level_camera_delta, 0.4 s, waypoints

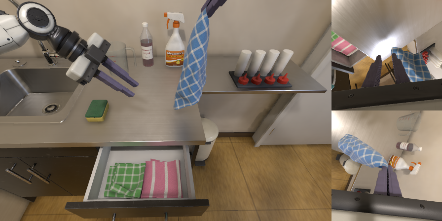R 107 101 453, -28 78 57, -28 -63 72, 2. L -109 300 389, 64 76 10, 27 -35 90, 27. Base. Head 0 46. Camera 1370, 0 72 70, 100 0 0

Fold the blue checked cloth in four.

R501500501509474488498 L500500500 B500500500 E500500
